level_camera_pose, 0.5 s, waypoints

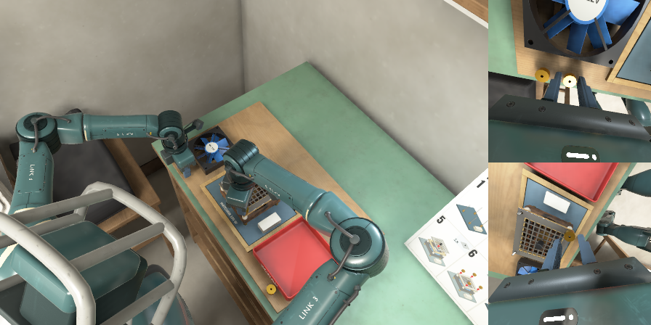R -27 917 466, 0 100 0, -30 0 -95, 32. L -208 1024 639, 1 100 0, 57 0 -82, 31. Base. Camera 1854, -2 84 54, 100 3 0
R493729367500600500470500405032 L448756410501600500557500418031 B500500500

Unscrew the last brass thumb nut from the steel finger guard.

R493736366499600500460500408032
